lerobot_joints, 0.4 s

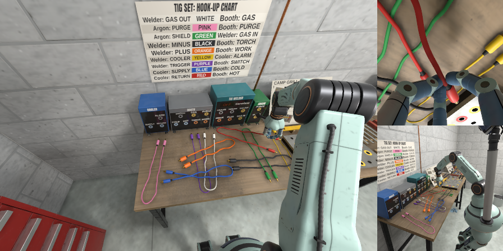R joints 30 41 79 -8 52 59, 486 -331 75, -7 -15 -99, 11 -98 15, 3, tips 0 -3 146, 13 10 146, -8 4 144. Torso joints 283. Base. Head -8 46. Camera 52 199 685, 69 -10 -72, -14 -99 0
{"j1.pos": 29.5, "j2.pos": 41.4, "j3.pos": 79.2, "j4.pos": -7.6, "j5.pos": 52.2, "j6.pos": 59.1, "grip.pos": 2, "thumb_x.pos": 0.0, "thumb_y.pos": -2.8, "thumb_z.pos": 146.1, "index_x.pos": 13.0, "index_y.pos": 9.9, "index_z.pos": 145.9, "middle_x.pos": -8.0, "middle_y.pos": 4.3, "middle_z.pos": 143.6, "t1.pos": 282.8, "forward.pos": 0.0, "left.pos": 0.0, "turn_left.pos": 0.0, "pan.pos": -7.9, "tilt.pos": 46.0}

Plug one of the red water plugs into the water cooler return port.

{"j1.pos": 26.6, "j2.pos": 29.1, "j3.pos": 86.1, "j4.pos": -6.9, "j5.pos": 54.1, "j6.pos": 39.6, "grip.pos": 1, "thumb_x.pos": 0.0, "thumb_y.pos": 14.1, "thumb_z.pos": 135.2, "index_x.pos": -6.6, "index_y.pos": -4.1, "index_z.pos": 132.3, "middle_x.pos": 7.5, "middle_y.pos": -4.3, "middle_z.pos": 132.6, "t1.pos": 282.8, "forward.pos": 0.0, "left.pos": 0.0, "turn_left.pos": 0.0, "pan.pos": -7.9, "tilt.pos": 46.0}
